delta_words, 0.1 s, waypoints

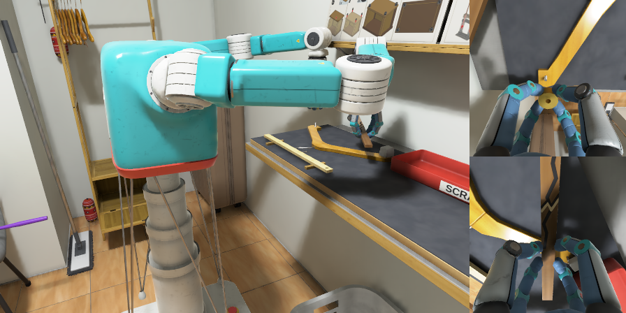R 340 287 865, 2 100 0, 54 -1 -84, 22, tips 0 -16 122, 19 0 122, 0 19 122, -17 0 122. L 259 261 1099, 0 100 -1, -35 -1 -94, 19, tips 0 17 122, 17 0 122, 0 -16 123, -16 0 123. Base. Camera 366, -2 37 93, 100 5 0

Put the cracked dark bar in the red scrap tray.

R left 35 down 1 near 87 cw 40 close 15t498517490i481499491m492478488r518499490 L right 0 ccw 1 close 14t500484491i477502486m501522487r524502486 B499500500
